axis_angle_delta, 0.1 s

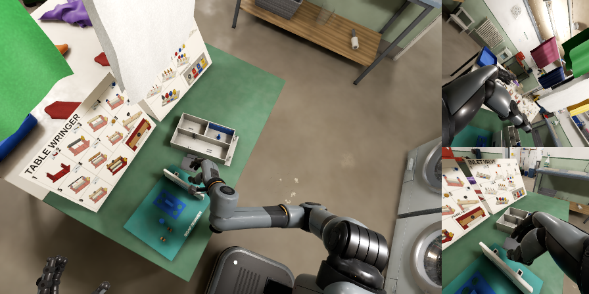R 506 -326 141, 53 8 -84, 14 -99 -1, 27, tips 17 25 123, 25 69 125, 6 68 125, -13 40 67. L 602 36 415, -2 -100 4, -99 2 11, 96, tips 17 13 122, 29 -106 124, 6 -107 125, -18 -107 121. Camera 415 -87 1000, 4 -40 -92, -93 -35 12

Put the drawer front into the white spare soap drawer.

right position: -0.8 2.2 -0.4; rotation: -0.04 0.16 -0.99 12.4; gripper: 2.7; thumb: 0.0 -0.1 0.0; index: 0.0 0.1 0.0; middle: 0.0 0.0 0.0; ring: 0.0 0.0 0.0
left position: 0.0 0.0 0.0
